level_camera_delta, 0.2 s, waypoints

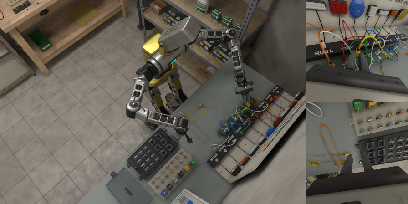R 105 1442 469, 0 100 0, -71 0 -71, 28. L 596 1524 738, 24 49 -84, -96 -1 -28, 12. Base. Camera 2469, -4 89 44, 100 5 0

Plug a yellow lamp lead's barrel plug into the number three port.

R500500500 L501525496500500500488 B500500500
